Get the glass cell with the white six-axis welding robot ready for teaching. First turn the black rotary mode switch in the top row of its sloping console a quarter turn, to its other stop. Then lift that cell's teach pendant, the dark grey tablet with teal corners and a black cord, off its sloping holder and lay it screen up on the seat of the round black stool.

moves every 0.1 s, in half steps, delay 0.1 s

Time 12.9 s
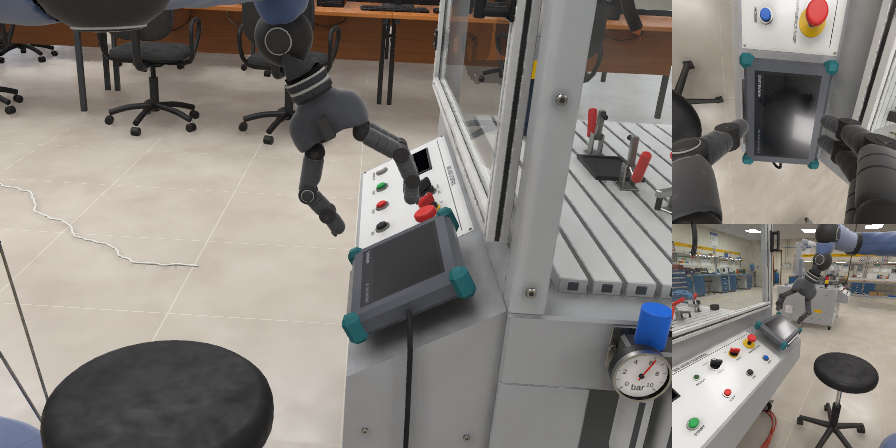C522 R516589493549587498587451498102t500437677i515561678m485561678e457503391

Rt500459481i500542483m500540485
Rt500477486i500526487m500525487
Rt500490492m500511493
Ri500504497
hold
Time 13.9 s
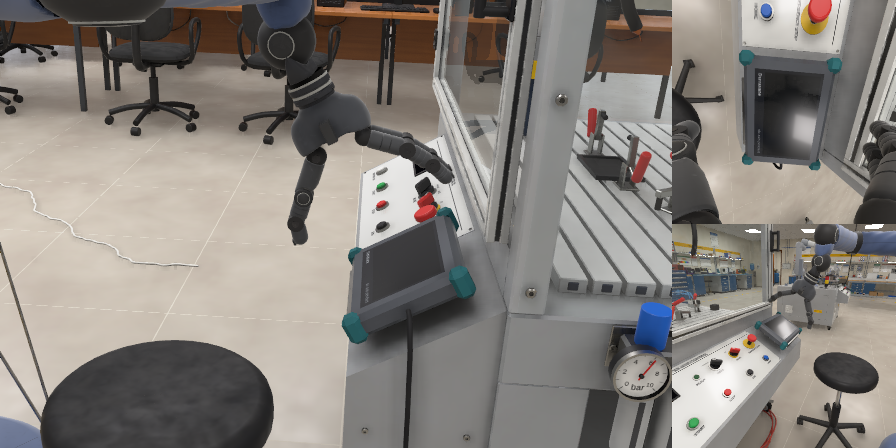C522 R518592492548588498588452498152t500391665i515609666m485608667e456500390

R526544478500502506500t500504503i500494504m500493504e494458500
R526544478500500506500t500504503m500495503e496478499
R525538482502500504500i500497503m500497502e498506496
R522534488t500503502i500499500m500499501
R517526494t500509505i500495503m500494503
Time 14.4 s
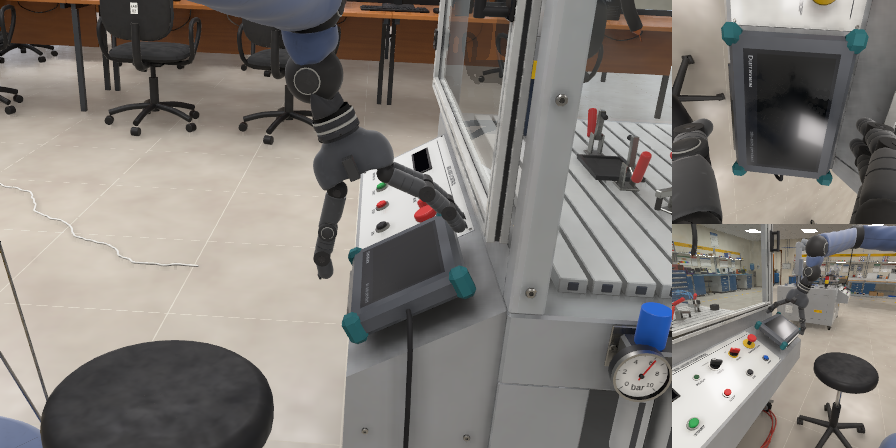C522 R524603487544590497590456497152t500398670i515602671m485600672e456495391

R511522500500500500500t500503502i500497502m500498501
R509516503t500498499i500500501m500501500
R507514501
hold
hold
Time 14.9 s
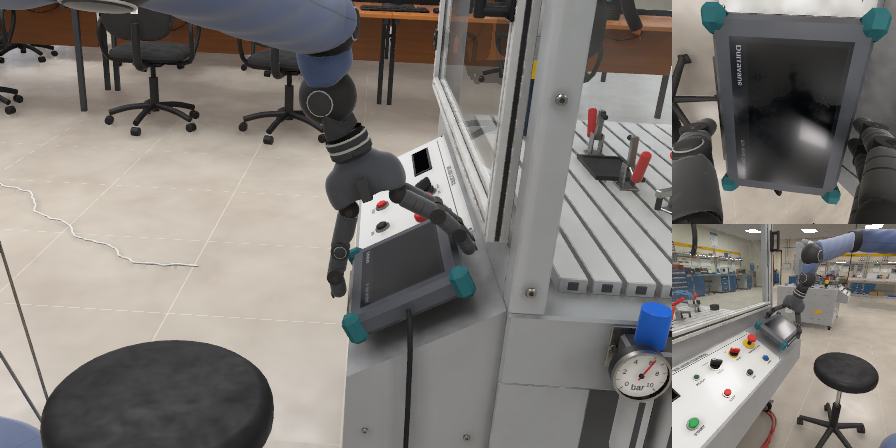C522 R528609486544590498590456496152t500400672i515600673m485599673e456499391

hold
hold
Rt500505503i500493503m500494503
Rt500506504i500493504m500493504
hold
Rt500501500i500501500m500499500
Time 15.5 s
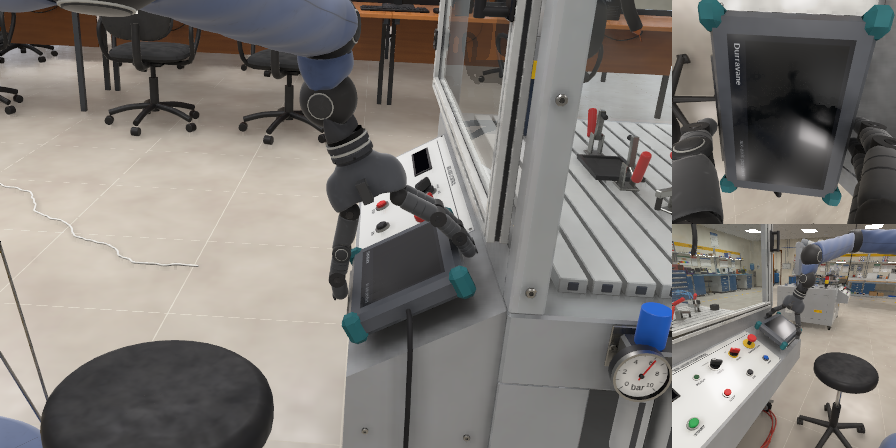C522 R528610486544590498590456496152t500402674i515596675m485596675e456499391

Rt500509503i500493502m500494502
Rt500519507i500485505m500486505
Rt500525509i500480507m500480507
hold
Rt500525508
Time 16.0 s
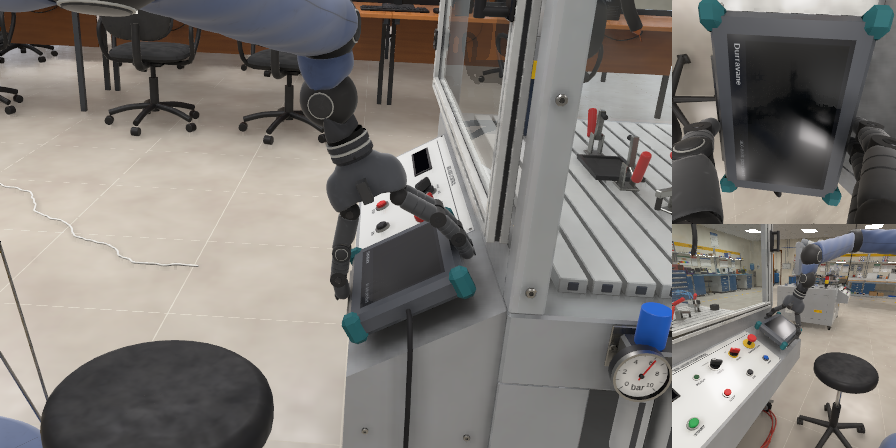C522 R528610486543590498590457496152t500404674i515594676m485594676e456499391

Ri500482506
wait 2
R499496501500500500500
R497494503
R499492501500500503500
R500488503500500508500
R500484503500500514500
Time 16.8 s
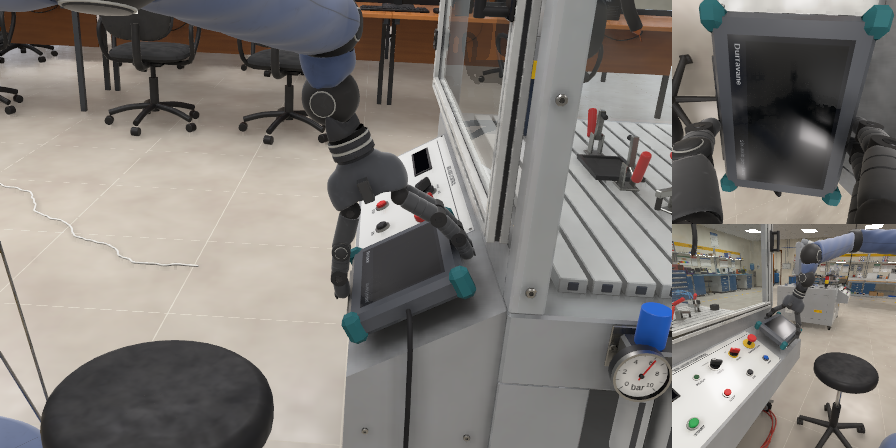C522 R528609486541591498591459496152t500404674i515593676m485593676e456499391

R500482503500500517500
R500482503501500520500
R499482501501500520500
R494486503500500514500
R490494502
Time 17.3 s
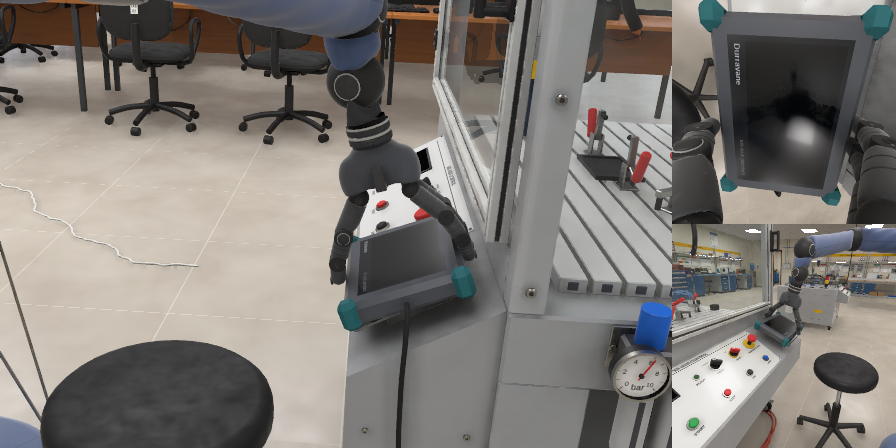C522 R528607486529596498596471496152t500404674i515593676m485593676e457498394

R487500502e500500500
R487504502500500497500
R490504502500500494500
hold
R499498501
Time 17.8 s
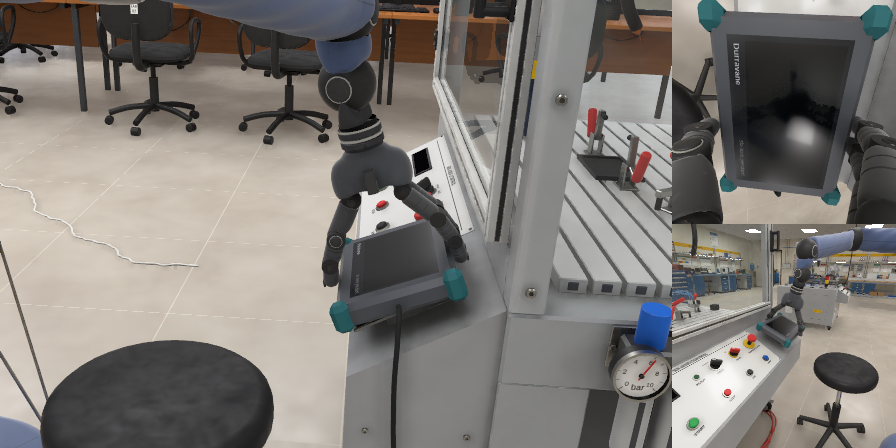C522 R525608486530595498595469496152t500404674i515593676m485593676e457498393

R500498503500500497500
hold
hold
R501500501t500523508i500486505m500486505
R503502503500500494500t500517506i500491503m500492503
R504506501500500492500t500513505i500494502m500495502
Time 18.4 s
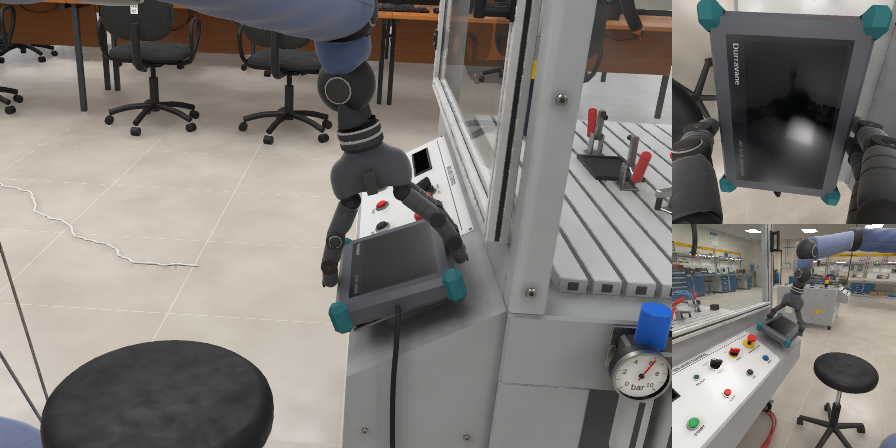C522 R525608486531595498595469496152t500403674i515592676m485592676e457498393

R504510501500500489500t500511504i500497501m500497501
R504512501500500489500t500510505i500500501m500500501
R504512501500500489500t500509504m500501500
Rt500509504i500500501
R504506501t500509504i500499500m500499500
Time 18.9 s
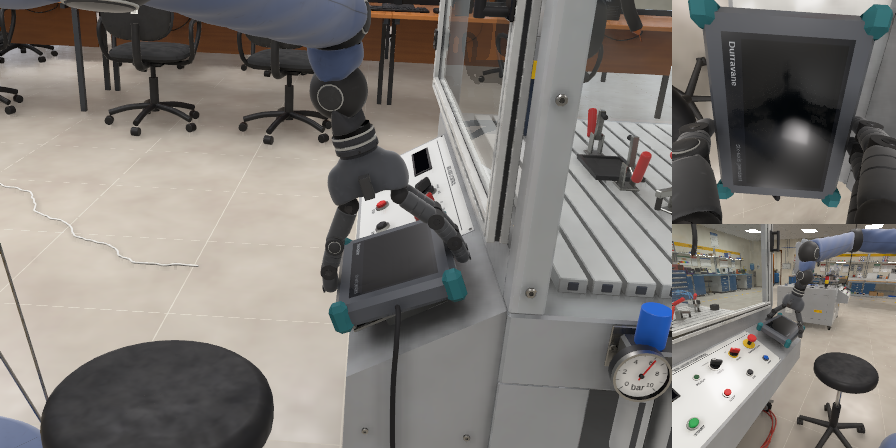C522 R526609486536593498593464496152t500400672i515595675m485595675e457499392

Rt500508504m500499500
Ri500499500
Rt500511506i500498501
Rt500519508i500493503m500493503
Rt500529511i500485506m500486506
Rt500531511i500483506m500483506
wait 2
R500494500m500485505
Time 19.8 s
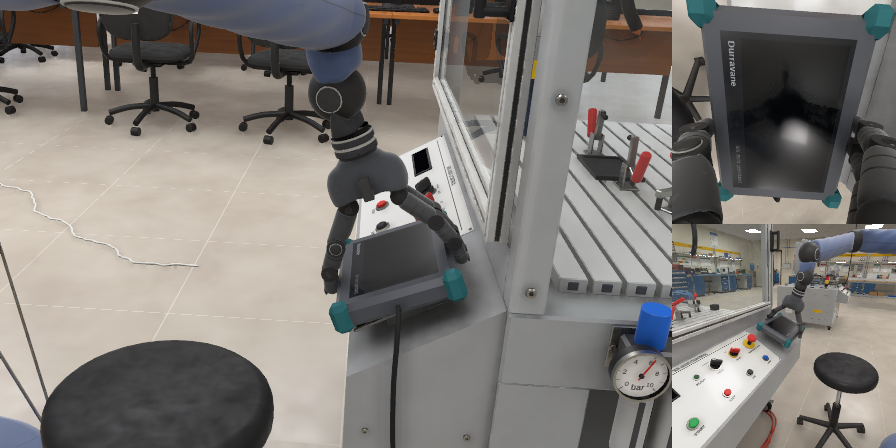C522 R526610486536593498593464496152t500401673i515593676m485593676e457499392

R494486500
R484468502
R469450504498498496500e490470488
R451438503497490497500e485460483
R435436499494482497500e481462477
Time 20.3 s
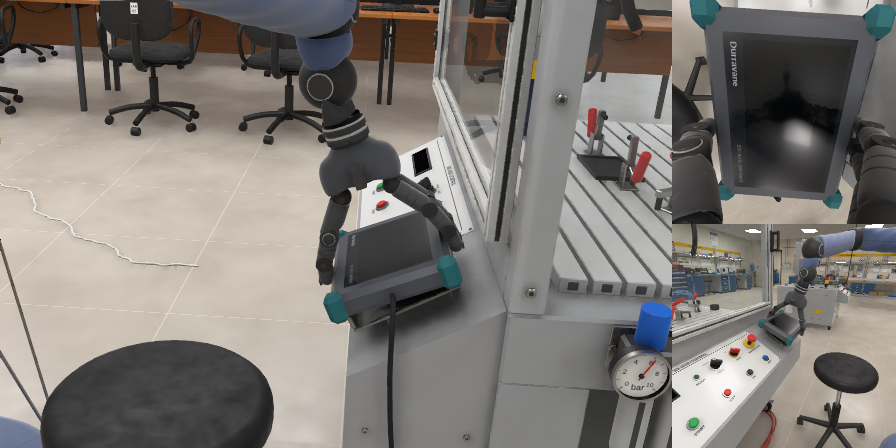C522 R520603486538593499593462499152t500403673i515594675m485594675e455494389

R429456491491474497500e476476464
R429478488489466498500e476488461
R433498486487462499500e478496462
R437506488487462499500e479500464
R437512488489464500500e481510465
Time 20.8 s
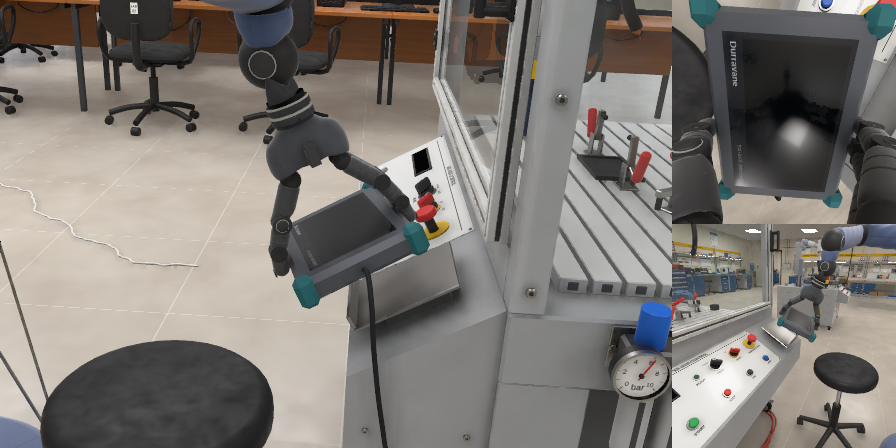C522 R503599483541591502587461530152t500403674i515594675m485594675e449490381

R437512488489464500500e479510464
R437512488489464500500e481512468
R437514485489462500500e478512465
R436516486487462502500e481514468
R436518486487464502500e482512472
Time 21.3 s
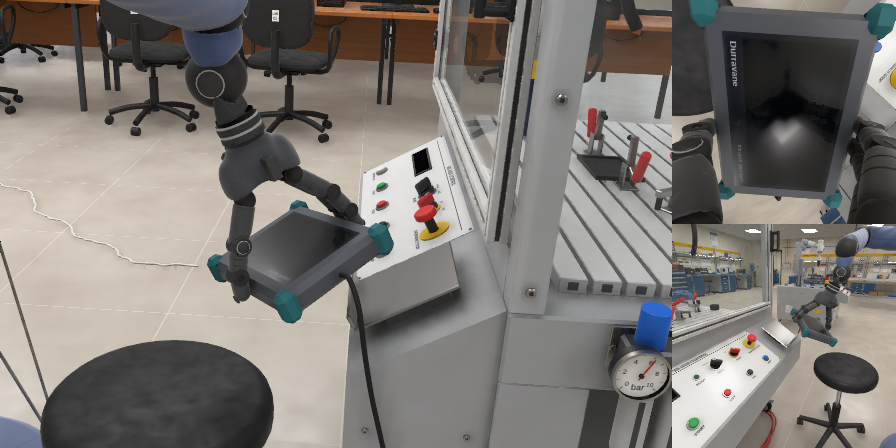C522 R487604479540592506571465562152t500403674i515594675m485594675e444492373

R436520486487466505500e485514478
R436522486486466506500e487510479
R434526485486464509500e488512483
R433530486486464509500e491516486
R433538486486466512500e494522486
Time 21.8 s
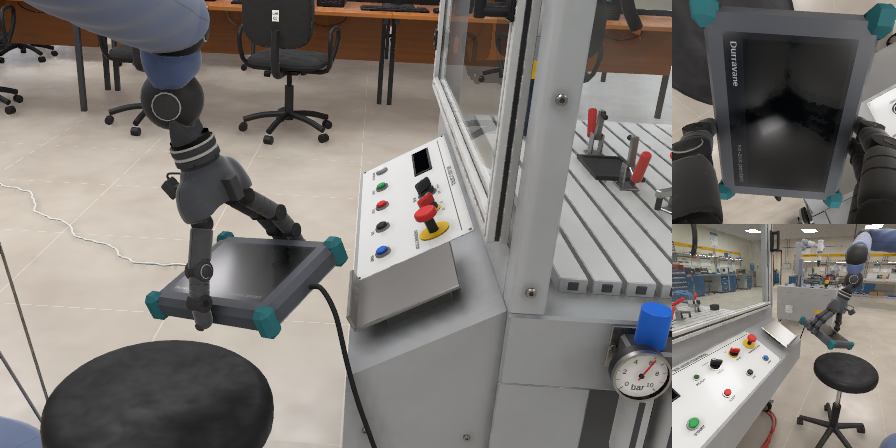C522 R471613475533594506548477585152t500403674i515595675m485594675e442496369

R432546485488468516500e497530492
R432554485488470522500e500536494
R433558486489470523500e503538500
R437564488491474524500e504540501
R443562488492478526500e504536501
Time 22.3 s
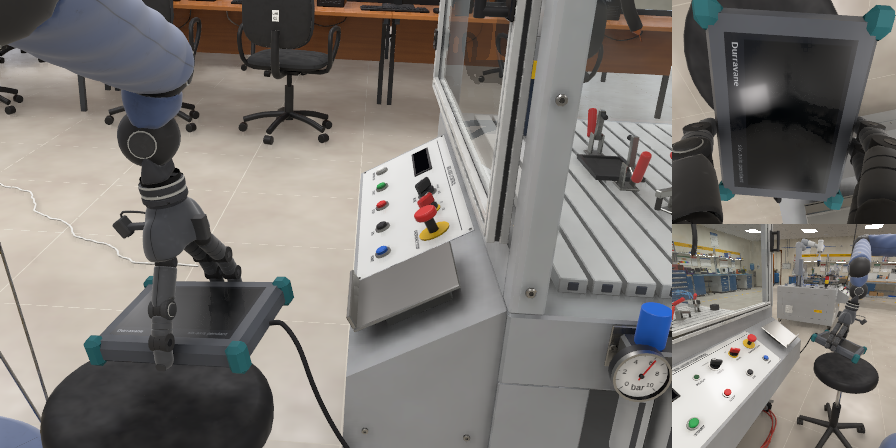C522 R454629471516599503524493597152t500403674i515595675m485595675e443504369

R452554490494482524500
R462542491495488520500
R474526495496492513500
R486512498497496509500
R492502500
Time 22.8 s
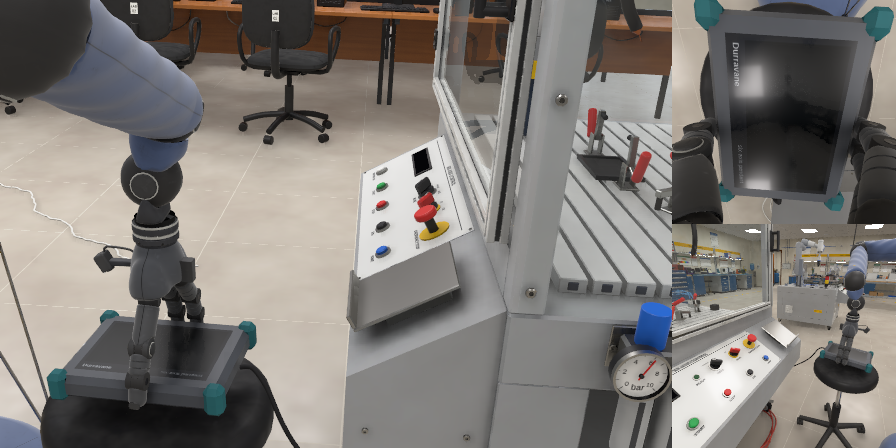C522 R445641469501600500514500599152t500404674i515595675m485595675e445512371

hold
R499492501t500528509i500481507m500482507
hold
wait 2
R499500501500498503500
R500510500497498506500
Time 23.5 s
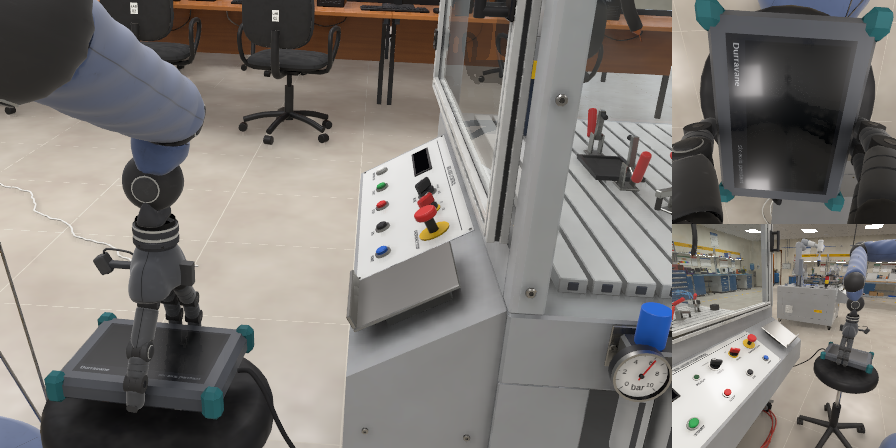C522 R444641469500600500514500599152t500404674i515596675m485596675e445512371

R500520500496500507500
R501524501497500506500
R499524501
R497518500499500501500
R499510501499500501500e503504503
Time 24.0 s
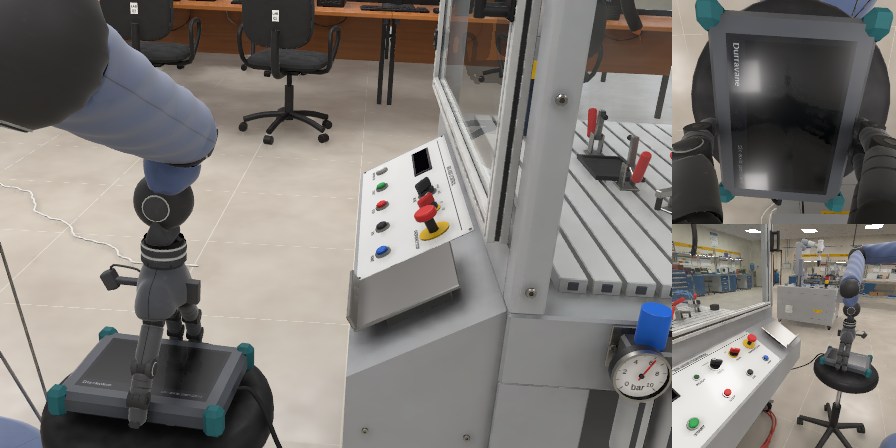C522 R444649469496600498513503599152t500404674i515596675m485596675e447518373

R500506503
hold
hold
R499500501t500520507i500485506m500485506
Rt500506503i500495502m500495502
Rt500499500i500501500m500501500
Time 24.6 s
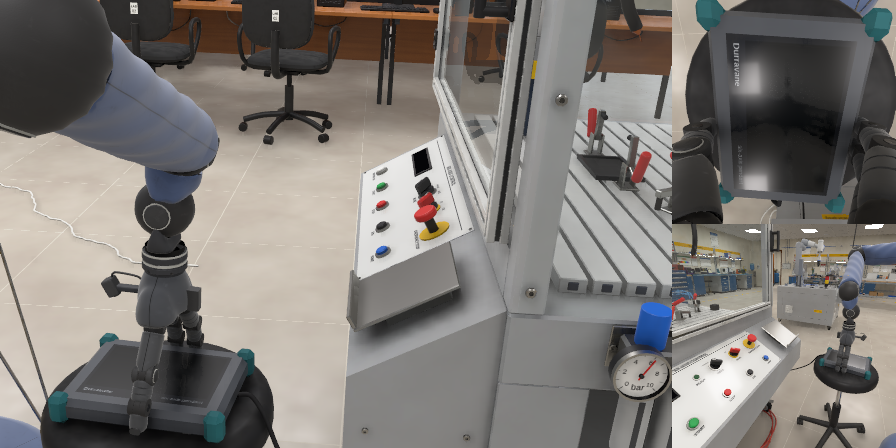C522 R445650469496600498513502599152t500403674i515596675m485596674e447518374

Rt500498499i500502499m500502499
Rt500498498i500503498m500503498
Rt500498498i500503498m500503498
Rt500498498i500502498m500503498
Rt500497498i500501499m500501499
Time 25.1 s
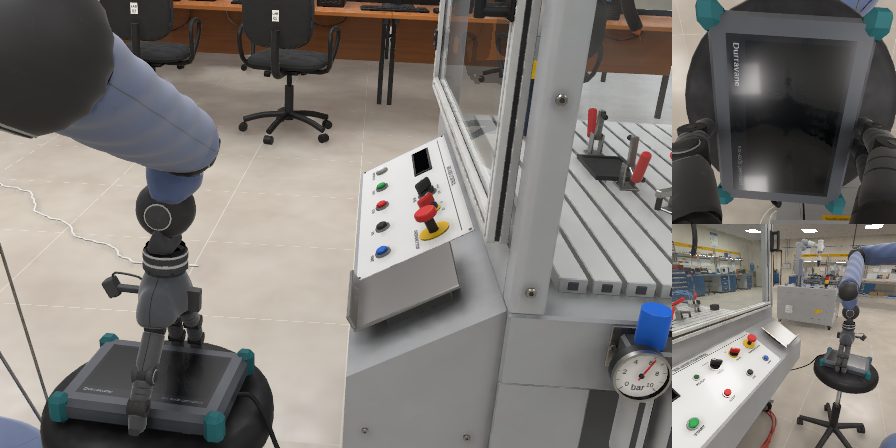C522 R445651469495600498513503599152t500399671i515600672m485601672e448518374

hold
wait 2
R499486501t500492495i500508495m500508495
R499470501
R499448501t500494496
R496428502500500497500i500503498
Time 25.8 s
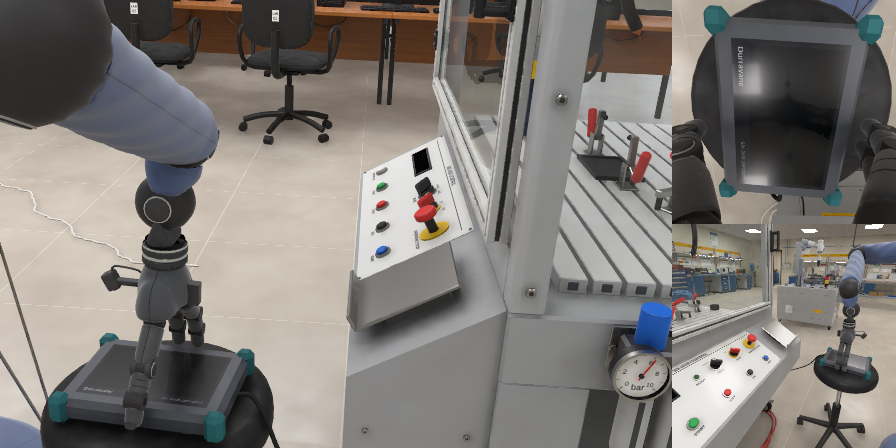C522 R445647469495600498513503599152t500391666i515607668m485607668e447516374

R487412499500500489500m500501499e485442481
R476402499502500480500e480434478
R465406497503500470500e478438477
R460420496505500466500e484436491
R472452498502500477500e494452500
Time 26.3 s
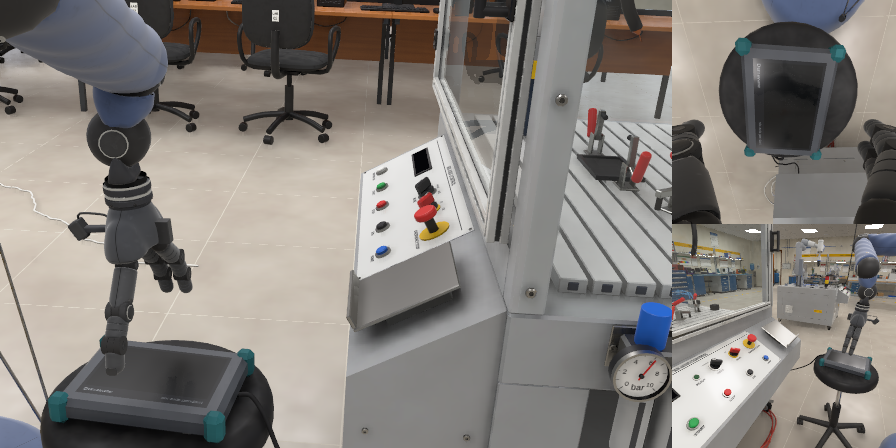C522 R439623468516599501513497599152t500390665i515609667m485608666e443498370

R487480502500500492500
hold
hold
hold
hold
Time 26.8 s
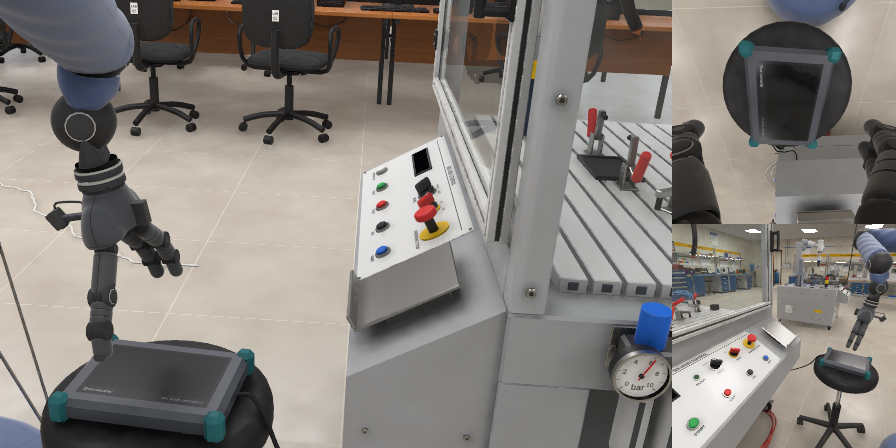C522 R437621468519598501513496599152t500390665i515609667m485608666e444495371

hold
hold
hold
hold
hold
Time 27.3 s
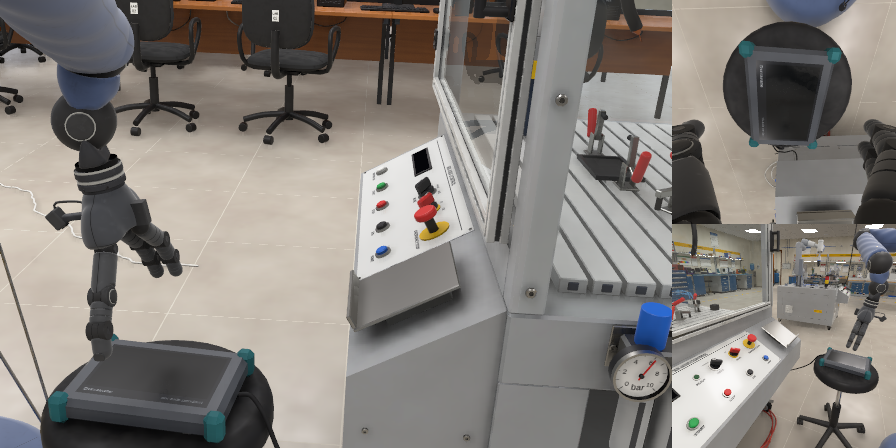C522 R437621468519598501513497599152t500390665i515609667m485608666e444495371

hold
hold
hold
hold
hold
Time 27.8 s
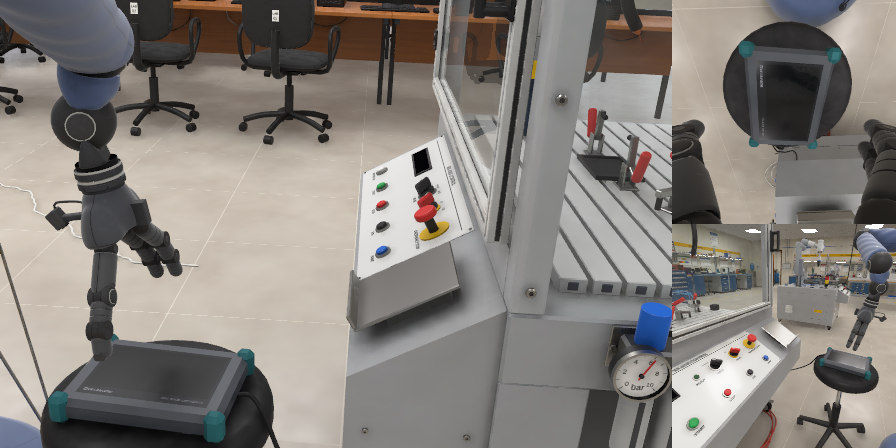C522 R437621468519598501513497599152t500390665i515609667m485608666e444495371

done
